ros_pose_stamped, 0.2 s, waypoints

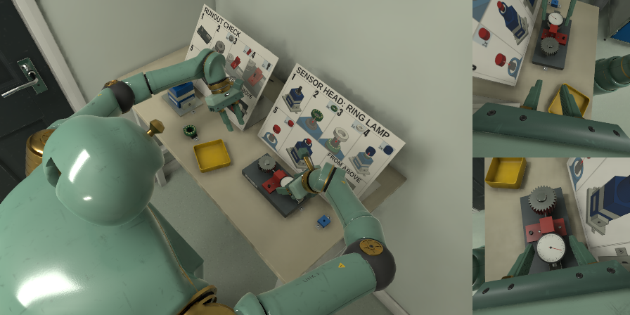R 544 -36 914, 5 57 -82, 100 -9 0, 69. L 548 209 993, -6 -57 -82, -99 10 0, 35. Base. Camera 33 -311 1827, 41 41 -81, 71 -70 0
right_pose: {position: {x: 0.5438, y: -0.0364, z: 0.9144}, orientation: {x: -0.705, y: -0.644, z: -0.221, w: 0.200}}
right_gripper: {position: 0.0686}
left_pose: {position: {x: 0.5481, y: 0.2093, z: 0.9929}, orientation: {x: 0.639, y: -0.708, z: 0.201, w: 0.225}}
left_gripper: {position: 0.0355}
base: {forward: 0.0000, left: 0.0000, turn_left: 0.000}

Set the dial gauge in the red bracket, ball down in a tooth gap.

right_pose: {position: {x: 0.5437, y: -0.0371, z: 0.9159}, orientation: {x: -0.705, y: -0.644, z: -0.222, w: 0.200}}
left_pose: {position: {x: 0.5482, y: 0.2091, z: 0.9929}, orientation: {x: 0.639, y: -0.708, z: 0.200, w: 0.224}}
base: {forward: 0.0000, left: -0.0002, turn_left: -0.001}
